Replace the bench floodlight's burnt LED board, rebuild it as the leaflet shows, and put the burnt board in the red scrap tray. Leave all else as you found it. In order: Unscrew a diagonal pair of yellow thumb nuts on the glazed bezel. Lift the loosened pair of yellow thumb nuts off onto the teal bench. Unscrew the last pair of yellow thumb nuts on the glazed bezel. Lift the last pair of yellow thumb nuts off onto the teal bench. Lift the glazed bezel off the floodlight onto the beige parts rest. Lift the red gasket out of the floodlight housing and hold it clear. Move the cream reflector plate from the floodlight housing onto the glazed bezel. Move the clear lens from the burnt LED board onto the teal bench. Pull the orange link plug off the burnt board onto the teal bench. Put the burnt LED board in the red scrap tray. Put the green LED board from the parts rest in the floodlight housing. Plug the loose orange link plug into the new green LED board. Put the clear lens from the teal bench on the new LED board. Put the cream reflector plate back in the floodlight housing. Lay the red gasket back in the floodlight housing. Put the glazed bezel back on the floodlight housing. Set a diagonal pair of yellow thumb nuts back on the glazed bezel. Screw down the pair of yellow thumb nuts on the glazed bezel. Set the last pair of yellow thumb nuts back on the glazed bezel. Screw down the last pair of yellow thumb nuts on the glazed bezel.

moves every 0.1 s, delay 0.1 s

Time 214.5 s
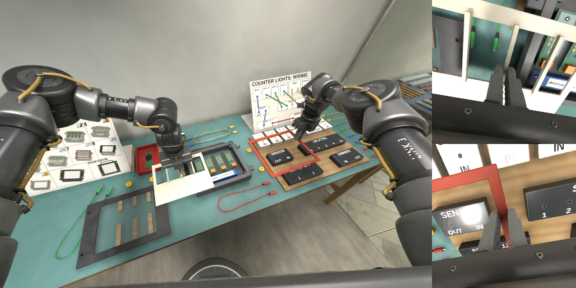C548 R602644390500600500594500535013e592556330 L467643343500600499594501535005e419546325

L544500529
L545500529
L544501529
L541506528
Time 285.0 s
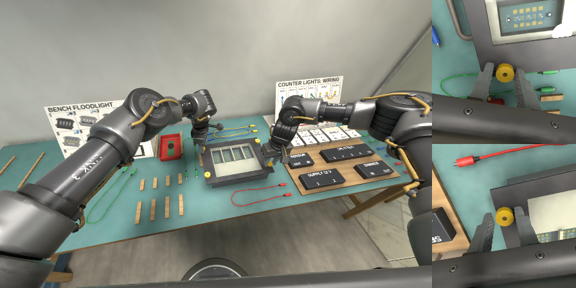C548 R561650356500600500405500469031e607557324 L482650378500600500495500400031e457557324

R500500500500443500500e496489503 L500500499500443500500
R500500499500443500500 L500500499500443500500e507508497
R500500499500443500500 L500500499500443500500e502502499
R500500499500443500500 L499500500500443500500e500500500
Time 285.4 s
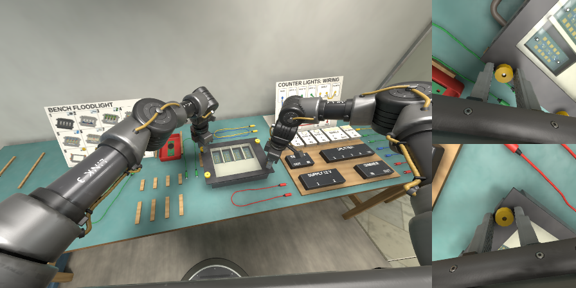C548 R561651356500600500471500404031e605552325 L482651378500600500580500440031e460563323

R499499500500443500500 L499500500500443500500e500501500
R500500500500443500500 L500500500500443500500e501501500
R500500500501443500500 L500500500500443500500e500500500
R500500500500443500500 L500499500500444500500e500500500
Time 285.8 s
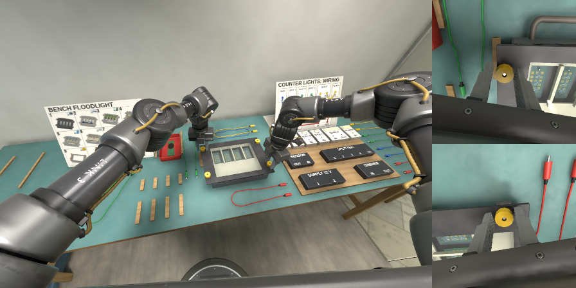C548 R561651356500600500544500410031e603549326 L482651378500600500599500510031e461564323

R500500500500442500500e496495501 L500500499500443500500e498500500
R500500500500443500500 L500500500500443500500e499499501
R500500499500443500500e501501500 L500500500500443500500e499500500
R500499500500443500500 L500500500500443500500e500500501
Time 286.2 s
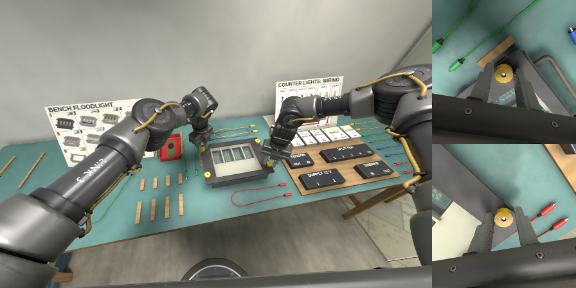C548 R561651356500600499599500486031e601546326 L483651378500600500549500587031e460564323

R501500500500443500500e502502499 L500500500500442500500e499499501
R500500500500443500500e502503499 L500499500500443500500e500499500
R500500500500443500500 L499500500500443500500e500500500
R499500500500443500500e501500500 L500500499500443500500e500500500
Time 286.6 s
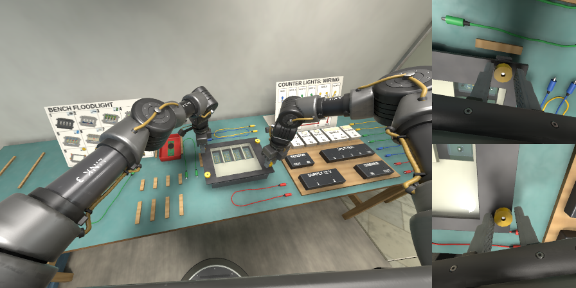C548 R561651356500600500582500557031e601546326 L482651378500600500475500597031e460563323

R499500500500443500500 L500500499500443500500e500500500
R500500500500443500500e502502499 L500500500500443500500e501500500
R500499500500443500500 L500500500500443499500e501502501
R501500499500443500500e502501499 L500500500500443499500e499501501
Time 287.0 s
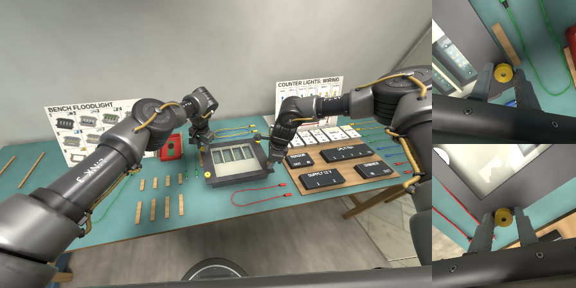C548 R561651356501600500500500600031e601546326 L482651378500600500406500535031e460564323

R500500500500443500500 L499500500500443500500e501501500
R500500500500443500500 L500500500500443500500
R500499500500455500489 L501500500500455500489
R500500499500478500500 L500500499500478500500e506504497
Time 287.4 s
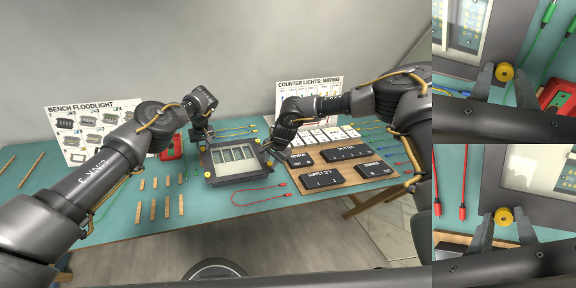C548 R561651356500600501433500575031e601544326 L482651378500600501407500464031e462565322

L500499499500495500500
R500500499499500500500
hold
R500500500500500500496
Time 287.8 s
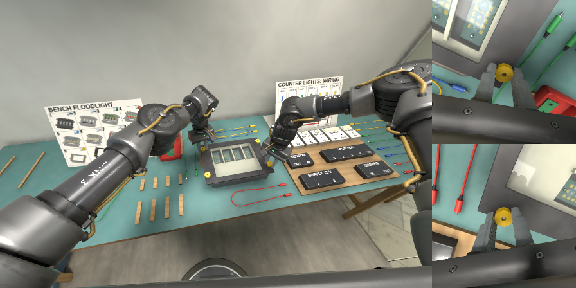C548 R561651356500600500426500567024e600543326 L482651378500600500411500454024e463566321

R500500500500513500500 L500500500500513500496
R500500500500535500500 L500500500500536500500
R500500500500551500500 L500500500500551500500
R500500500500557500500 L500500500500557500500
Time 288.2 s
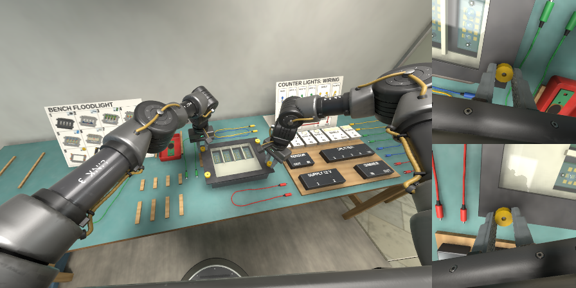C548 R561651356500600500452500588024e601545326 L482651378500600500401500487023e461565322

R500500500500557500500 L500500500500557500500
R500500500500557500500 L500500500500556500500
R500500500500558500500 L499500500500557500500
R500500500500558500500 L499500500500557500500e498495501
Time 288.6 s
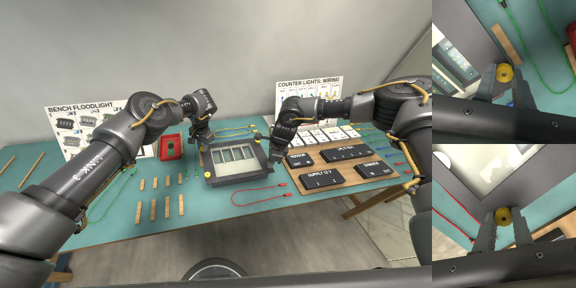C548 R561651356500600500546500589024e604552325 L483651378500600500433500574023e457558324

R500500500500557500500 L499500500500557500500e500500500
R500500500500557500500 L499500500500557500500e501501500
R500500500500557500500 L499500500500557500500e501501500
R500500500500557500500 L499500500500557500500e501501500
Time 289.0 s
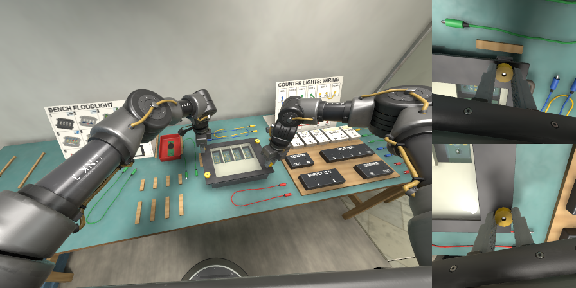C548 R561651356500600500594500534024e605555325 L483651378500600500501500600023e457558324

R500500500500558500500 L499500501500557500500e502500500
R500500500500557500500e502506499 L499500501500556500500e502501499
R500500500500557500500e500498500 L499500501501558500500e499501501
R501500500500557500500 L499500501501558500500e499501501
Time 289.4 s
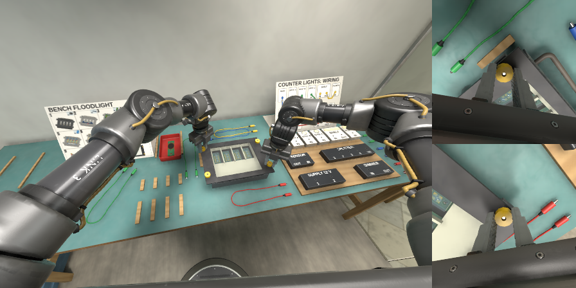C548 R561651356500600500587500451024e606558324 L482651378500600499576500565023e458558324

R501500500500558500500e501500500 L499500501500557500500e502500500
R501500500500558500500e500499500 L499500501500557500500e501500500
R501500500500557500500 L499500501501557500500e498500501
R501500500500557500500e500498500 L499500501501557500500e498500501
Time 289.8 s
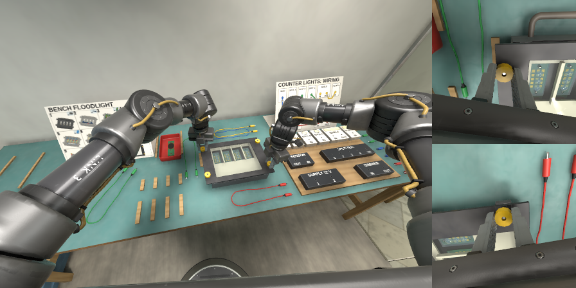C548 R561651356500600500509500400024e607558324 L482651378500600499596500474023e458558324

R501500500500557500500 L499500501500558500500e501500500
R501500500500558500500e499500499 L500500501500558500500e501500499
R501500500500557500500e499498501 L500500501501557500500e498500501
R501500500500557500500 L500500501500557500500e499501499
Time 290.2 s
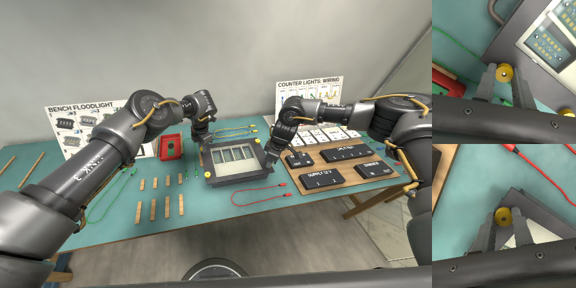C548 R561651356500600500438500421023e607558324 L482651378499600500552500414023e458559324

R501500500500557500500e499499500 L500500501500557500500e500500500
R501500500500557500500e497497500 L500500501500557500500e499497500
R500500499500544500514 L500500501500544500515e500498499
R500500499500522500508 L500500500500522500508
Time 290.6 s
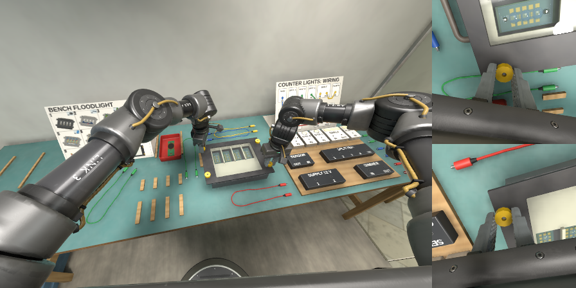C548 R561651356500600501400500499023e607558324 L482651378500600500466500406023e458558324

hold
hold
hold
hold
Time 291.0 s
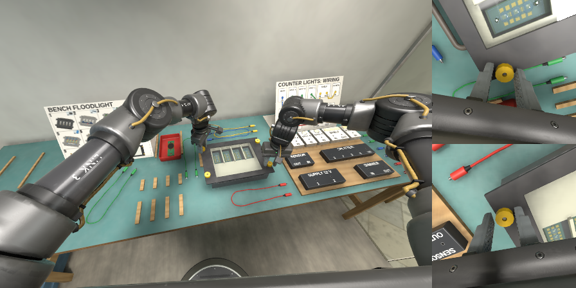C548 R561651356500600500400500504031e607558324 L482651378500600500461500408031e457558324

L500500500
hold
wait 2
R500500500500476500500 L500500500500476500500
R500500500500452500500 L500500500500452500500
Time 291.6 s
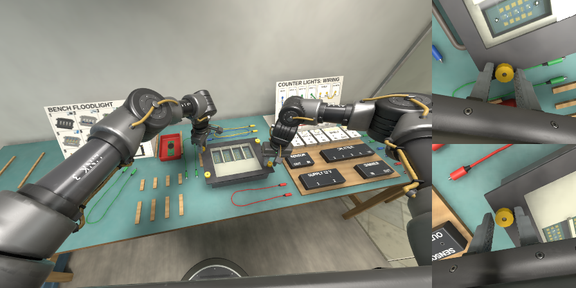C548 R561651356500600500401500489031e607558324 L482651378500600500475500403031e458559324

R500500500500444500500e497488502 L500500500500444500500
R500500500500443500500 L500500500500444500500
R500499500500442500500 L500500499500443500500e505507498
R500499499500444499500 L499500499500443500500e500501500
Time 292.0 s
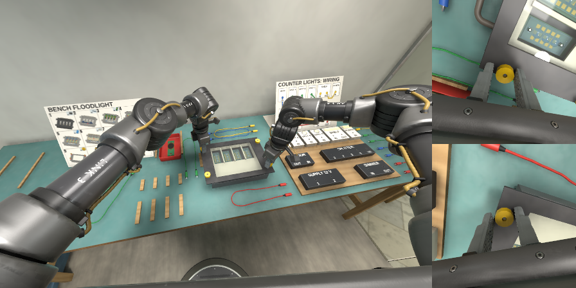C548 R561651356499600500434500425031e606554324 L482651378500600500547500412031e460563323

R500499500500443500500 L499499500500443500500e498499500
R500500500500442500500 L499500500500442500500e500501500
R500500500500444500500 L500500500500443501500e502500499
R500500499500444500500 L501500500500444501500e501498499
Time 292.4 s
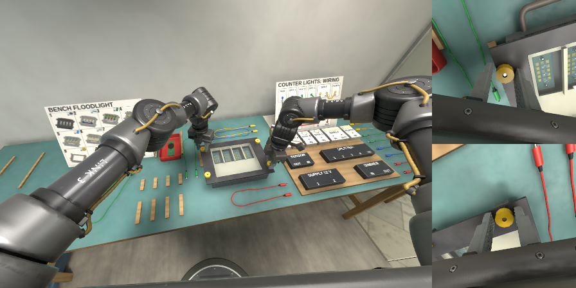C548 R561651356500600500524500403031e603549326 L482651378500600500599500489031e461564323

R500499500500443500500 L500499500500443500500e499499501
R500499499500442500500 L499499500500443500500e499500500
R499499500501442500500e499498500 L499500500500443500500e499500500
R500500500500443500500 L500500500500443500500e500500500
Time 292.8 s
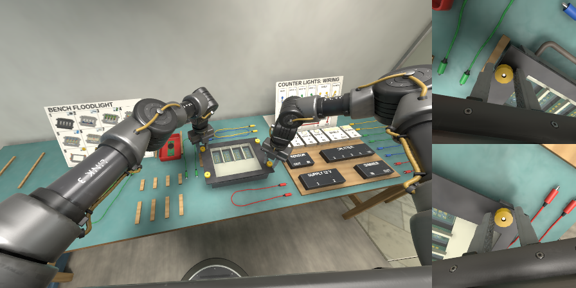C548 R561651356500600500584500446031e601546326 L482651378500600500581500559031e461563323

R501500500500443500500e501503500 L500500500500442500500e499500500
R500500500500443500500 L501500499500442500500e498500500
R500501500500443500500e501502500 L500500499500443500500e500502500
R499500500500443500500 L500500500500443500500e501501499
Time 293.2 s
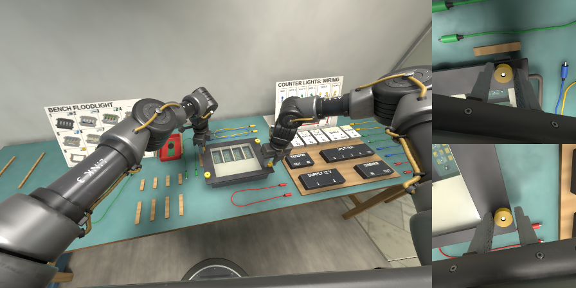C548 R561651356500600500592500539031e601546326 L482651378500600500496500600031e460564323

R500500499500443500500e502502499 L500499500500443500500e501500500
R500499500500442500500 L500499499500443500500e500501500
R501500500500442500500e502501499 L500500499500442500500e499500500
R500499500500443500500 L500500500500443500500e499499500
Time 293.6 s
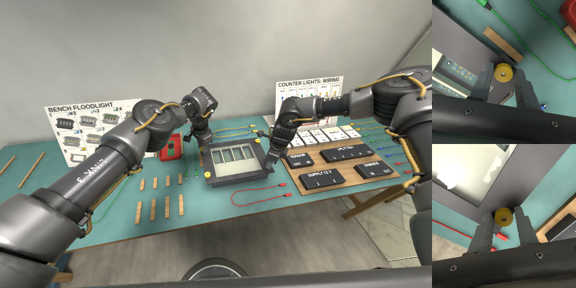C548 R561651356501600500541500591031e601546326 L482651378500600500429500571031e460564323

R500500500500444500500e502502499 L499500500500443500500e499499500
R499500500500442500500 L500500500500442500500e502500500
R500500500500443500500 L500500500500443499500e504504499
R500499500500447500489 L500500500500448499489e509508497
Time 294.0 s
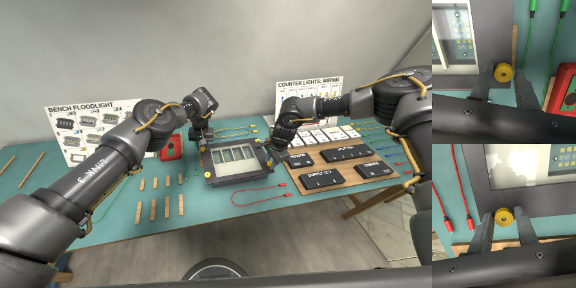C548 R561651356500600500458500591031e601546326 L482651378500600500400500492031e461564323

R500499500500467500500 L499500499500467500500
R500500499500488500500 L500500499500488500500
L500499500
R500500499500504500500 L500499500500504500500
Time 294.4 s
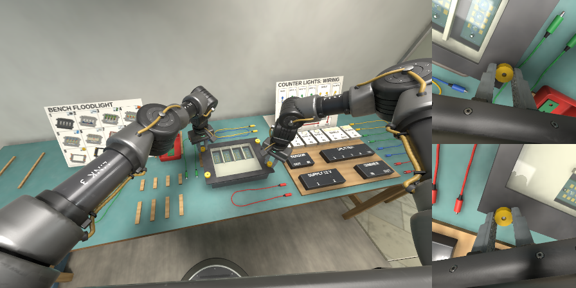C548 R561651356500600501425500567024e600543326 L482651378500600500411500454023e463566321

R500500499499524500496 L500499500500524500496
R500500499499546500500 L500499500500546500500
R499500499500555500500 L500499500500556500500
R499500500500557500500 L500499500500558500500
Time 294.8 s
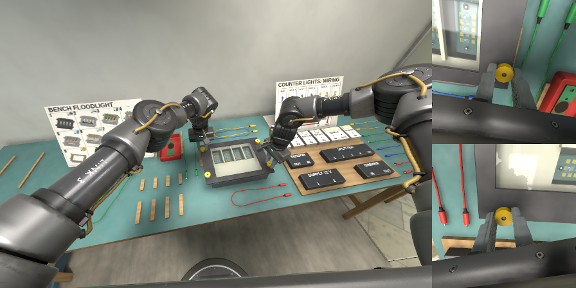C548 R561651356500600500462500593024e601545326 L482651378500600500400500497023e461564322

R499500500500558500500 L500499500500558500500
R499500500500558500500 L499499500500557500500
R500500500500557500500 L499499500500556500500e497492501
R500500500500557500500 L499499500501557500500e497499501
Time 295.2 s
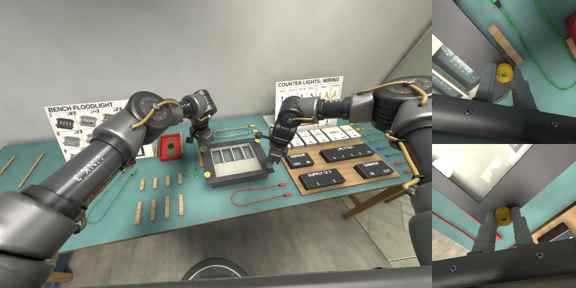C548 R561651356501600500545500589023e603550326 L482651378500600500433501574023e458559324

R500500500501557500500 L499499500501557500500
R500500500501557500500 L499499500500557500500e500498499
R500500500500558500500 L499499500500558500500e502500500
R500500501500557500500 L499499501500557500500e502500499
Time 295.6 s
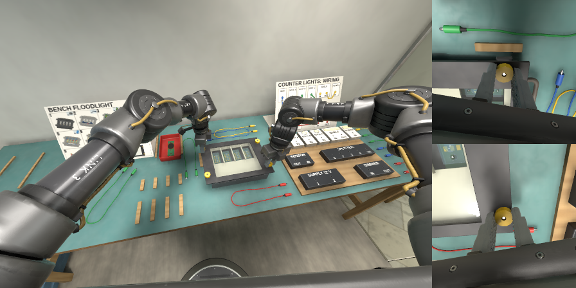C548 R561651356500600500597500524023e605555325 L483651378500600500512500599023e457558324

R500500501500557500500 L499499501500557500500e502500499
R500500501500558500500e501502499 L499499501501557500500e499500501
R501500501500558500500e500498500 L499499501501557500500e499501501
R501500501500557500500 L499499501501557500500e499499501
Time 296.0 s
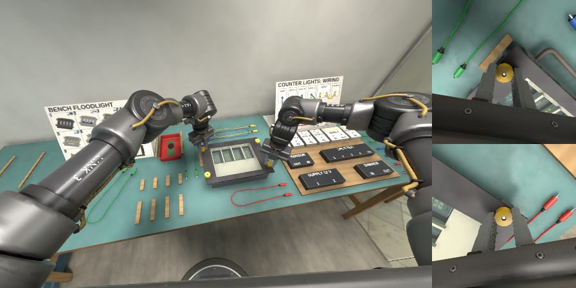C548 R561651356500600499581500442023e606558324 L483651378500600499583500556023e458559324

R501500500500557499500e501500501 L499499501501557500500e498498501
R501500500500558499500e500499500 L499499501500558500500e500498500
R501500500500557499500 L499499501500557500500e500500499
R501500500500557499500e499498500 L500499502501558500500e499500500
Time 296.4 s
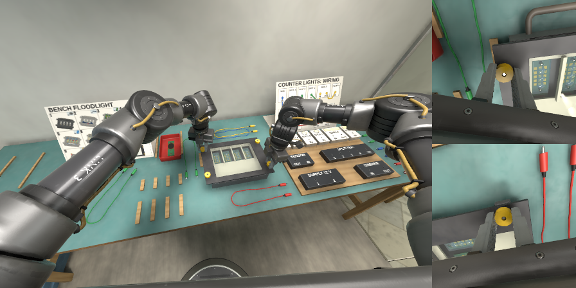C548 R561651356499600500498500400023e607559324 L482651378500600499593500463023e458559324

R501500500500557500500 L500499501501557500500e498500500
R501500500500557500500e500498500 L500499501501557500500e498500500
R501500500500556500500e499498501 L500499501500556500500
R501500499500557500500 L500499501500557500500e500498500
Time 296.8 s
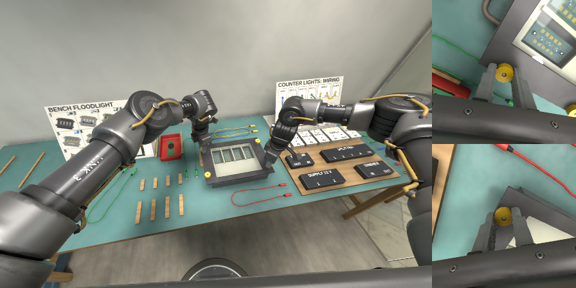C548 R561651356500600500430500428023e607559324 L482651378499600500543500410023e458559324

R501500499500557500500e499499500 L500499501500557500500e500501500
R501500499500553500514 L500499501500553500514e500499500
R500500499500533500508 L500499501500534499508
R500500499500512500500
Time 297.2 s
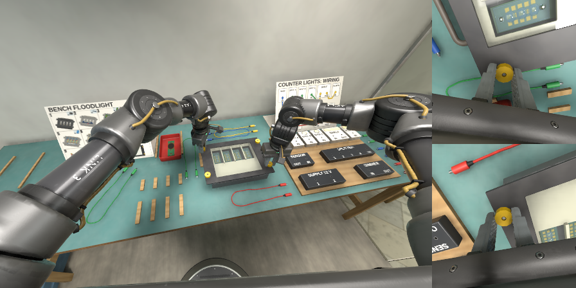C548 R561651356500600501400500499023e607559324 L482651378500600500466500406026e458558324

hold
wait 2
L500500499
hold
R500500500
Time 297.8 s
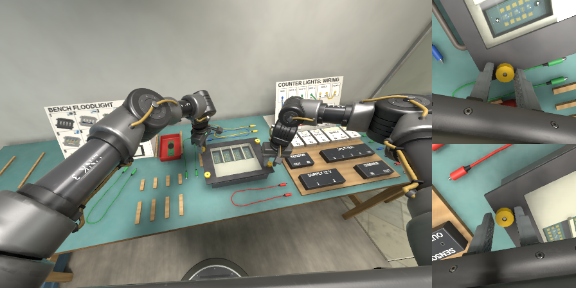C548 R561651356500600501400500504031e607559324 L482651378500600500462500408031e457558324

hold
hold
R500500500500476500500 L500500500500477500500
R500500500500452500500e497491503 L500500500500453500500
R499499500500443500500 L500500500500443500500
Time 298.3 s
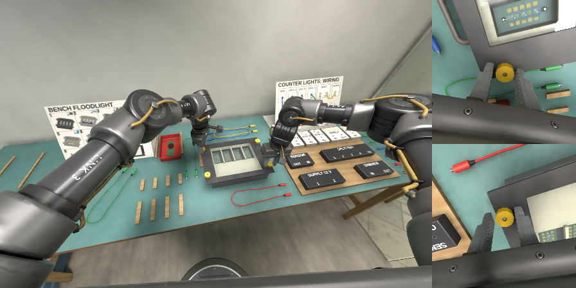C548 R561652356500600501402500479031e607559324 L482651378500600500485500401031e457558324

R499499499500444500500 L500500500500443501500
R500500500500443500500e496488502 L500500499500443500500e511510497
R501500500500443500500 L501500499500444500500e504503498
R500499500500443500500 L499500500500443500500e501501500
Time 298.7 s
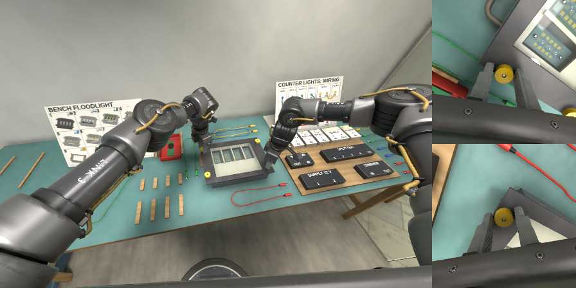C548 R561652356499600500461500408031e605553325 L482652378500600500573500431031e461564323

R499500499500443499500 L499500499500443500500e501502501
R500499500500443500500 L499499500500443500500e499499501
R500500500500442500500 L500500500500443500500e499499500
R500500500500443500500 L500500500500443500500e499499500
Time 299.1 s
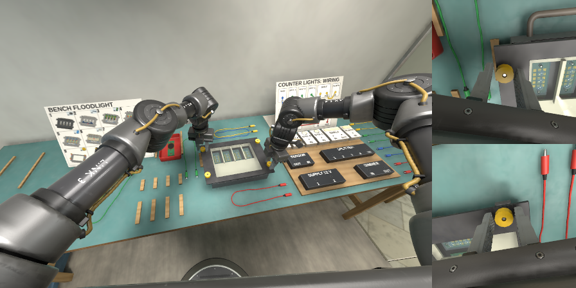C548 R561651356500600500544500410031e603548326 L482651378500600500600500510031e461564323

R500500499500443500500e497495501 L500500500500443500500e500499501
R500499500501443500500 L500500500500442500500e501500500
R500500500500443500500e500498500 L500499499500443500500e500501500
R500499500500442500500e501502500 L500499499500443500500e500501500
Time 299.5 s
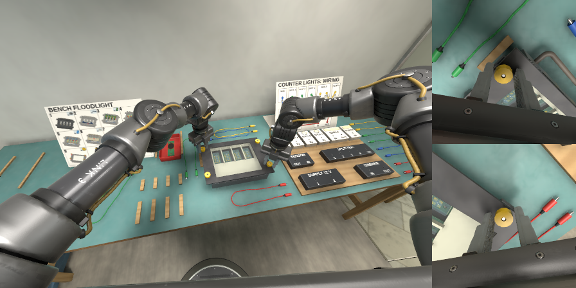C548 R561651356500600500597500475031e601546326 L482651378500600500558500582031e461564323

R501500499500443500500 L500500500500443500500e499499500
R500500500500444500500e501501500 L500500500499443500500e501498500
R500500500500443500500 L500500500500443500500e500499500
R500500500500442500500e501501500 L500500500500442500500e499500500
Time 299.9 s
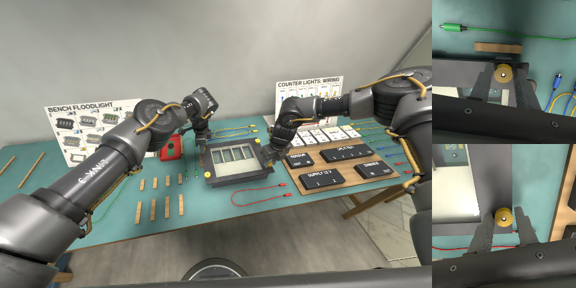C548 R561651356500600500582500557031e601546326 L482651378500600500476500597031e461564323

R499499500500442500500 L500500500500442500500e500500499
R500500500500443500500e502502499 L499499500500443500500e500500500
R500500500500443500500 L500499500500443500500e499499501
R501500500500443500500e502503499 L500500499500443500500e499500500
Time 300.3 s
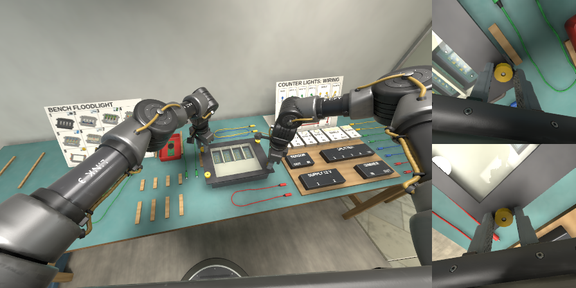C548 R561651356500600500521500598031e601546326 L482651378500600500416500554031e461564323

R500499500500443500500 L500500500500443500500e501500500
R500500500500443500500 L500500500500442500500
R499500500500447500489 L500500499500447500489e508507496
R500499500500466500500 L500500499500466500500
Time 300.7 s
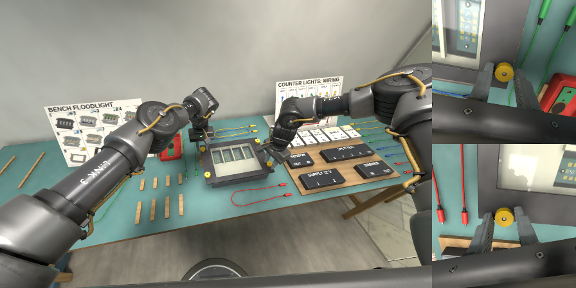C548 R561651356500600500440500580031e601545326 L482651378500600500404500472031e462565322

R500500499500488500500
hold
hold
hold
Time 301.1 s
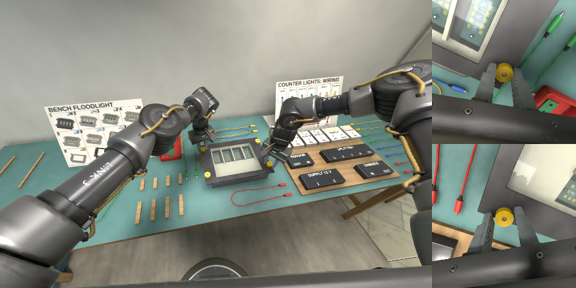C548 R561652356500600500426500567030e600544327 L482651378500600500411500454023e464566321

L500500500500500500496
hold
R500499500500504500500 L500500500500504500500
R500499500500524500496 L500500500500525500500
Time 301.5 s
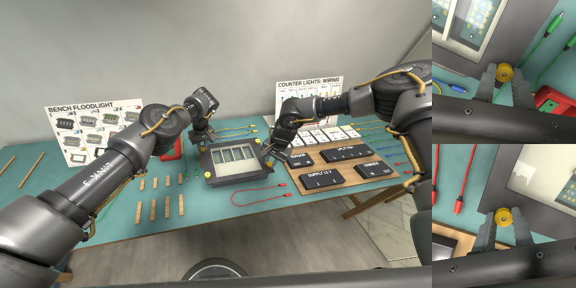C548 R561652356500600501426500568024e600544327 L482651378500600500411500455023e464566321

R500499500500547500500 L500500500500547500500
R500500500500557500500 L500500500500557500500
R500499500500559500500 L500500500500559500500
R500500500500560500500 L500500500500561500500
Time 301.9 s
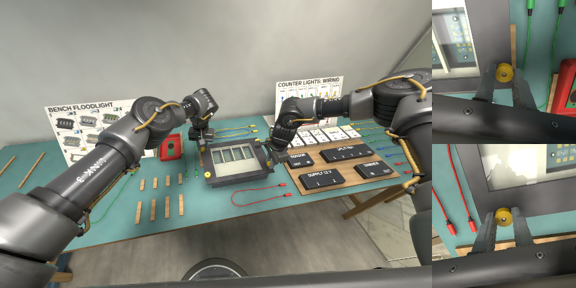C548 R561652356501600500486500599024e602547326 L483651378500600500402500522023e460562323

R500500500500559500500 L499500500500559500500e495493501
R500500500500560500500 L499500500500560500500e498497501
R500500500500561500500 L499500500500560500500e499499500
R500500500500560500500 L499500500500559500500e500500500
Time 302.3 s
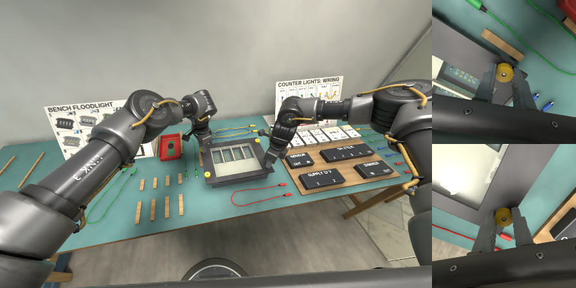C548 R561652356500600500576500565023e604553325 L482651378500600500467500594023e457559324

R500500500500559500500 L499500500500559500500e500501500
R500500500500560500500 L499500500500560500500e500502500
R500500500500560500500 L499500501500560500500e500501499
R500500500500560500500 L499500501500559500500e500500499
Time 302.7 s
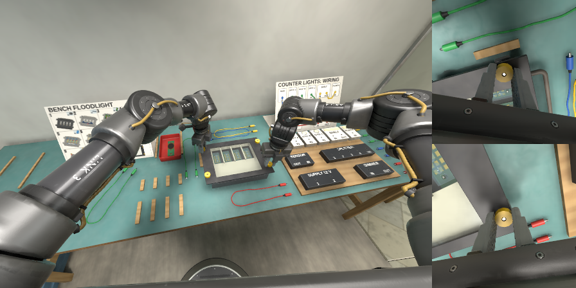C548 R561652356500600500598500481023e606558324 L483651378500600500552500585023e457559324

R500500500500560500500e501500499 L499500501500560500500e501499501
R500500500500559500500 L499500501500560500500e501499501
R500500500500560500500e501500499 L499500501500560500500e501500500
R500500500500560500500e500497500 L499500501500559500500e501502500
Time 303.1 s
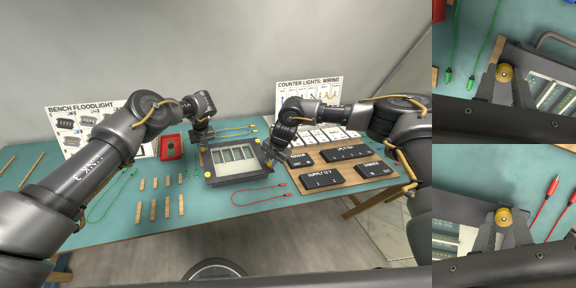C548 R561652356500600500556500417023e607559324 L483651378500600500597500523023e458559324

R500500500500560500500 L499500501500560500500e502502500
R500500500500559500500e501500501 L499500501501559500500e499500501
R500500500500559500500e500499500 L500500501501559500500e498500500
R500500500500560500500e500499500 L500500501500560500500e501500499
